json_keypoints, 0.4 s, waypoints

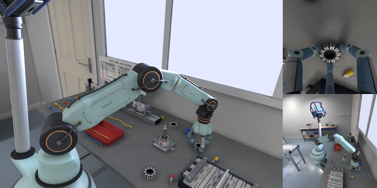R 540 -306 16, 0 0 -100, 6 -100 0, 52, tips 0 -32 147, 30 17 147, -31 18 147. Base. Camera -276 -576 655, 71 58 -40, 64 -77 2
{"arm": {"points": [540.1, -306.5, 136.2, 537.6, -270.5, 16.3, 541.6, -342.5, 16.2], "thumb": [0.0, -32.4, 147.0], "index": [29.5, 17.5, 147.0], "middle": [-30.6, 17.8, 146.7]}, "base": [0.0, 0.0, 0.000]}

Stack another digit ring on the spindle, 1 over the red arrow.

{"arm": {"points": [539.8, -305.8, 145.8, 538.1, -280.0, 25.6, 541.0, -333.5, 26.1], "thumb": [0.0, -17.3, 140.3], "index": [6.6, 4.1, 136.4], "middle": [-7.2, 4.4, 137.2]}, "base": [-0.1, 0.2, 0.000]}
